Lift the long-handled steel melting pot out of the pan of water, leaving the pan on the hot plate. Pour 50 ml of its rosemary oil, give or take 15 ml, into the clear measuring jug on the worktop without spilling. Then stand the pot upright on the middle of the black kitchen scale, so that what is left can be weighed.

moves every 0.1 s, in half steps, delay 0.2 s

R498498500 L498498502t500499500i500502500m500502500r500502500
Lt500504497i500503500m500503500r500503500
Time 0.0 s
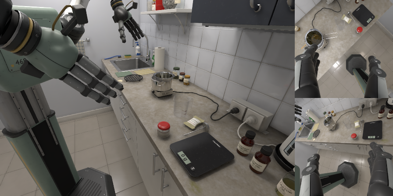C529 R467530339540563566561536429126t500425645i523574647m500574647r477574647e367484258 L479521454540590481457500410126t500576645i523426647m500426647r477426647e400466524

Lt500502498i500515504m500506501r500515504
Lt500501499i500515504m500507502r500515504
Lt500498501i500515504m500508502r500515504
L496500499t500497501i500515503m500507502r500515503
Lt500497501i500515502m500505501r500515502
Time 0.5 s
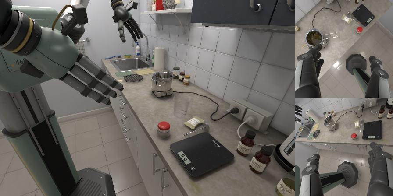C529 R467530339540563566561536429126t500425645i523574647m500574647r477574647e367484258 L479521454540590481457500410126t500577643i523439650m500432648r477439650e400466524

Li500515501m500504500r500515501
Lt500497501i500515501m500503500r500515501
Lt500496501i500515500m500503500r500515500
Li500515499m500504499r500515499
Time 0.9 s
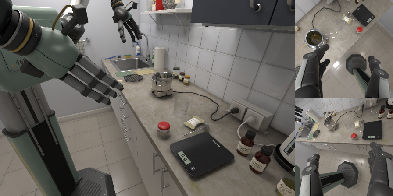C529 R467530339540563566561536429126t500425645i523574647m500574647r477574647e367484258 L479521454540590481457500410117t500574644i523456652m500439649r477456652e400466524

Lt500496500i500515498r500515498
Lt500495501i500515498m500504500r500515498
Lt500494500i500514497m500505499r500514497
Lt500492500i500514496m500505499r500514496
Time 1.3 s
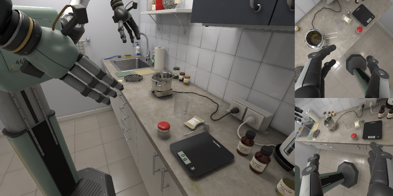C529 R467530339540563566561536429126t500425645i523574647m500574647r477574647e367484258 L479521454540590481457500410109t500570645i523473651m500444648r477473651e400466524

Lt500491500i500514496m500505499r500514496
L496496501t500490500i500514495m500505499r500514495
Lt500489499i500513494m500505499r500513494
Lt500490499i500513494r500513494
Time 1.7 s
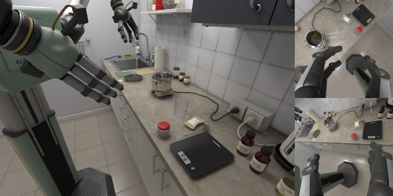C529 R467530339540563566561536429126t500425645i523574647m500574647r477574647e367484258 L479521454540590481457500410095t500562646i523489647m500449647r477489647e400466524

Li500513493r500513493
Li500512493r500512493
Li500510493m500501500r500510493
L500500502498498500500i500507494r500507494
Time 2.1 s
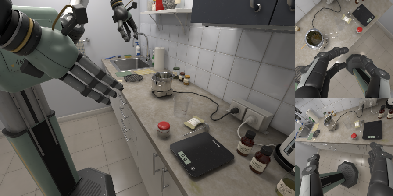C529 R467530339540563566561536429126t500425645i523574647m500574647r477574647e367484258 L479521454540590481457500410081t500552645i523504640m500453647r477504640e400466524

L503500505494494499500i500504495r500504495
L511498510490486500500i500503495r500503495
L518500515484480501500i500503496r500503496
L523502520479474503500i500502496r500502496
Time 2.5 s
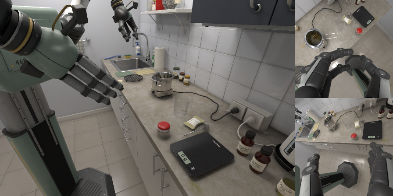C529 R467530339540563566561536429126t500425645i523574647m500574647r477574647e367484258 L480521454541589480460498408079t500551645i523513633m500454647r477513633e400467525

L529506523475470504500i500502495r500502495
L534512526472464508500i500502496r500502496e519544523
L538518528468460509500i500502496r500502496e523552522
L542524529468456511500i500502495r500502495e525556522
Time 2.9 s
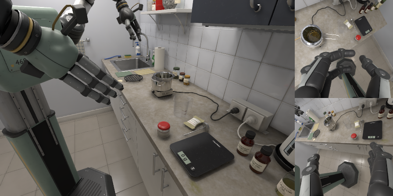C529 R467530339540563566561536429126t500425645i523574647m500574647r477574647e367484258 L486522459543586473481480404079t500551645i523516627m500454647r477516627e402474528

L544534529468454513500e533562519
L545542525469454517500i500501496r500501496e538560518
L547550522469454519500i500501495r500501495e543560513
R496500499 L546560517472452522500e549558508
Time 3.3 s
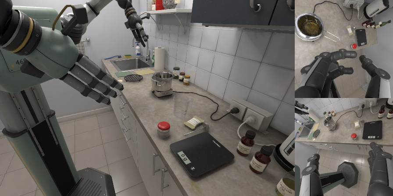C529 R467530339540563566561536429126t500425645i523574647m500574647r477574647e367484258 L496529465544583466515456411079t500551645i523518622m500454647r477518622e407486533

L545566511476454525500i500501495r500501495e554552502
L540568506480456525500i500501495r500501495e557550497
L536570502484458524500i500501495e560548491
L535570497488460524500i500501496r500501496e560538489
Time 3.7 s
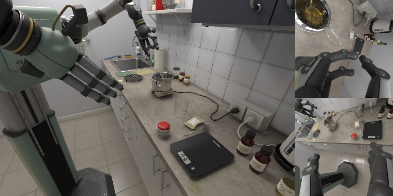C529 R467530339540563566561536429126t500425645i523574647m500574647r477574647e367484258 L507543468541584464553446434079t500551645i523519617m500454647r477519617e417499535

L531568495492464523500e561530485
L525564494497466522500i500500499e559526483
L523556495501468518500e553516484
L519552497504472515500e547510481
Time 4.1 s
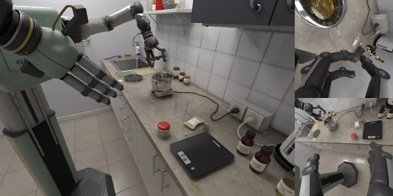C529 R467530339540563566561536429126t500425645i523574647m500574647r477574647e367484258 L515559468535588468578454458079t500551645i523520612m500454647r477520612e430507533

L514544500504474513500
L512536502506478511500
L512526502507482507500
L508520501505486505500
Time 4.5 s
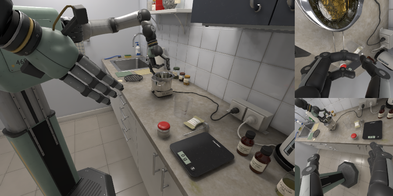C529 R467530339540563566561536429126t500425645i523574647m500574647r477574647e367484258 L519570468530592476590465475079t500551645i523520612m500454647r477520612e440510529

L504514503503490505500
L502508502502494502500e511498494
L500502500502498500500e505496497
L496498499e505498497
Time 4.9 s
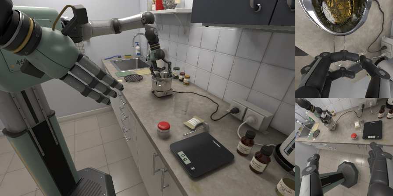C529 R467530339540563566561536429126t500425645i523574647m500574647r477574647e367484258 L522575469528594482594469483079t500551645i523520612m500454647r477520612e445511527

L496496499e502500498
Le502500498
hold
hold
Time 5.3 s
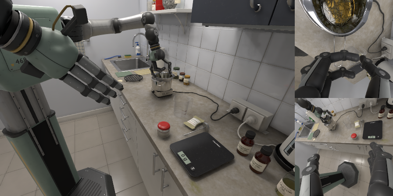C529 R467530339540563566561536429126t500425645i523574647m500574647r477574647e367484258 L522575469528595483594470483079t500551645i523520612m500454647r477520612e445511526

L498510498
L501524496
L501532494
L501536494500502498500
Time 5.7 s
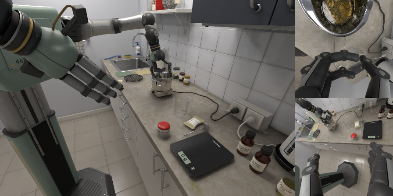C529 R467530339540563566561536429126t500425645i523574647m500574647r477574647e367484258 L522577469528595483594470483079t500551645i523520612m500454647r477520612e446511526

L503534494
L503530494
L503526494
L503524494
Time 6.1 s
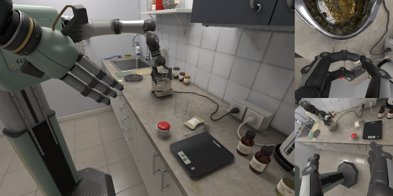C529 R467530339540563566561536429126t500425645i523574647m500574647r477574647e367484258 L523585467528594483593469482079t500551645i523520612m500454647r477520612e446512526

L503522494
L505518495
L503512496
L500508498
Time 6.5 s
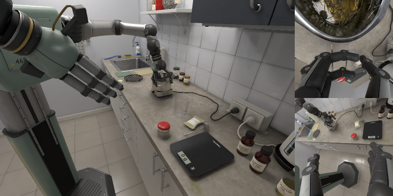C529 R467530339540563566561536429126t500425645i523574647m500574647r477574647e367484258 L524590466528594483593469482079t500551645i523520612m500454647r477520612e448513525

hold
L498500500
Lr500499500
hold
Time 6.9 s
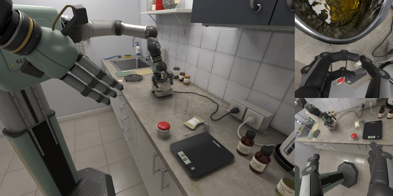C529 R467530339540563566561536429126t500425645i523574647m500574647r477574647e367484258 L525592466528594483593469482079t500551645i523520612m500454647r477520612e449514524

Lt500487500m500508500r500498501
Lt500481501m500511501
Lt500478499m500508502r500498502
Lt500476496m500508502
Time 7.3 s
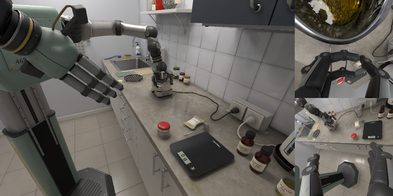C529 R467530339540563566561536429126t500425645i523574647m500574647r477574647e367484258 L525592466528594483593469482072t500547645i523520612m500457647r477519612e449514524

Lt500477495m500508501r500499502
Lt500479495m500510500r500500502
Lt500483496m500510500r500501501
Lt500485496m500510500r500502500
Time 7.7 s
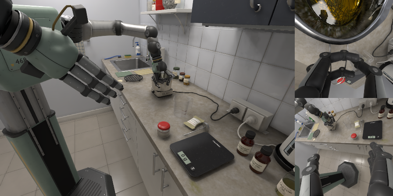C529 R467530339540563566561536429126t500425645i523574647m500574647r477574647e367484258 L525592466528594483593469482036t500520642i523520612m500467649r477519613e449514524

Lt500484494m500510499r500502498
Lt500481491m500510499r500502497
Lt500483491m500510499r500501497
Lm500510499r500501497
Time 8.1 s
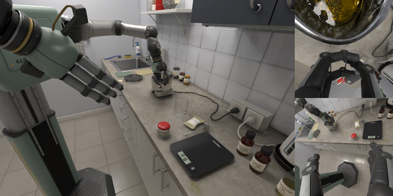C529 R467530339540563566561536429126t500425645i523574647m500574647r477574647e367484258 L525592466528594483593469482009t500505638i523520612m500478648r477520613e449514524

L496498499m500510499r500500499
Lt500489492m500510498r500499502
R501508508504506501500 L498494500i500500504r500497505
R507520517510516504500 L498490500
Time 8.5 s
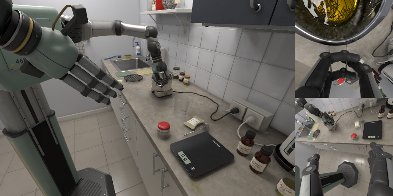C529 R467530339540563566561536429126t500425645i523574647m500574647r477574647e367484258 L525592466528594483593469482000t500500636i523520610m500484648r477521609e449514524

R512530526515524506500 L498482498
R513538532519528507500 L498474498
R513542534521530507500 L498466500
R515542535521530507500 L496456501502500500500i500499500r500498505
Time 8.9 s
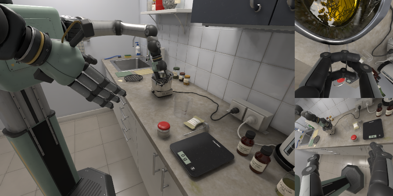C529 R470535343547559566550544425126t500425645i523574647m500574647r477574647e369486258 L525590466528594482593469482000t500500637i523521612m500484648r477521609e448513525

R515542533521530507500 L496454499i500498499r500496507
R515542535521532509500 L498456500i500497499r500495508
R515542535521532509500e547514507 L498464498i500496500r500494509
R515538533519530507500 L498474498r500493509
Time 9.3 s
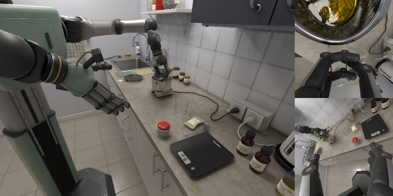C529 R475545351558552562529559424126t500425645i523574647m500574647r477574647e375491257 L525581466528594482593469482000t500500637i523520611m500484648r477521609e448512525

R509526522514520504500 L496486499i500498503r500493509
R501510508
hold
R494498497 Li500503501r500500502
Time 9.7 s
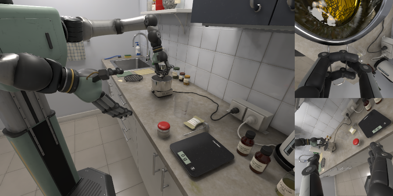C529 R478552357566548557512569428126t500425645i523574647m500574647r477574647e384495259 L525577466528594482593469482000t500499637i523517611m500483648r477520610e449512524

Li500505500r500500504
L498496500i500506499
Li500506499r500498505
R496496497 L498496498i500503500m500507498r500496507
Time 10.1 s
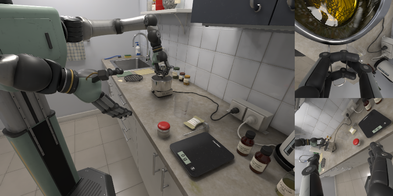C529 R478552357567548557513568428126t500425645i523574647m500574647r477574647e384495258 L525577466528594482593469482000t500500637i523520612m500484648r477521609e449512524

R494496497 Li500501500r500494508
L496496497504500499500
hold
L496496499502500500500
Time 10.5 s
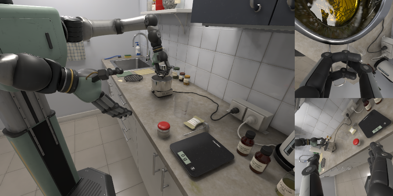C529 R478551357566548557513568428126t500425645i523574647m500574647r477574647e384495258 L525577466528594483593469482000t500501637i523522612m500485648r477522610e449512524

L498496500
hold
hold
hold
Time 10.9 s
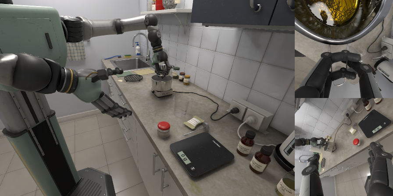C529 R478551357567548557513568428126t500425645i523574647m500574647r477574647e384495258 L525577466528595483594469482000t500500637i523522612m500484648r477521610e449512524

hold
hold
hold
R501510508506508503500 L503496480502504498500
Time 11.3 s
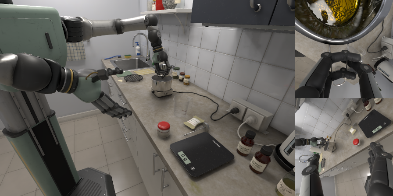C529 R478551357566548557513568428126t500425645i523574647m500574647r477574647e384495258 L525577466528595483594469482000t500500637i523522612m500484648r477521610e449512524

R507520517510516504500 L508498459502508498500
R512530524513522506500 L515498446500510498500
R516536529517526507500 L517498440500510498500
R515538533519528507500 L521498432503512496500
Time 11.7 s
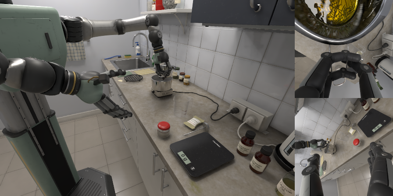C529 R479554360570547554506572431126t500425645i523574647m500574647r477574647e387496259 L527577460528594482593469478000t500500637i523522612m500484648r477521610e452512522

R513538534521530507500 L522498424503514496500e551502455
R513540534521530507500 L522498421501514496500
R515540533519530507500e569540539 L522498421501514496500
R515540535519530507500e568542545 L521500418501514496500
